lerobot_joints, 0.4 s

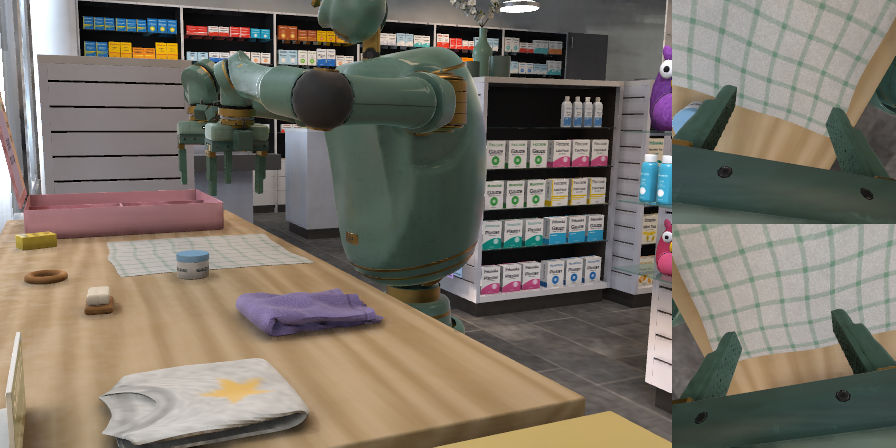R joints 108 38 -85 117 131 -108 27, 452 -115 144, 2 10 -99, 100 -7 1, 82. L joints 102 29 -80 115 131 -115 38, 438 67 140, 1 -10 -100, -100 -6 0, 82. Torso joints 224. Base. Camera 794 1306 267, -41 -90 -15, -91 41 1
{"right_j1.pos": 107.5, "right_j2.pos": 38.4, "right_j3.pos": -85.4, "right_j4.pos": 116.8, "right_j5.pos": 131.1, "right_j6.pos": -108.0, "right_j7.pos": 27.4, "right_grip.pos": 74, "left_j1.pos": 102.0, "left_j2.pos": 29.2, "left_j3.pos": -79.7, "left_j4.pos": 115.2, "left_j5.pos": 131.0, "left_j6.pos": -114.5, "left_j7.pos": 37.7, "left_grip.pos": 74, "t1.pos": 223.8, "forward.pos": 0.0, "left.pos": 0.0, "turn_left.pos": 0.0}

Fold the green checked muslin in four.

{"right_j1.pos": 108.5, "right_j2.pos": 35.4, "right_j3.pos": -88.5, "right_j4.pos": 107.2, "right_j5.pos": 129.5, "right_j6.pos": -106.6, "right_j7.pos": 35.9, "right_grip.pos": 65, "left_j1.pos": 104.7, "left_j2.pos": 27.1, "left_j3.pos": -84.5, "left_j4.pos": 117.8, "left_j5.pos": 128.8, "left_j6.pos": -109.7, "left_j7.pos": 54.6, "left_grip.pos": 66, "t1.pos": 223.8, "forward.pos": 0.0, "left.pos": 0.1, "turn_left.pos": 0.0}
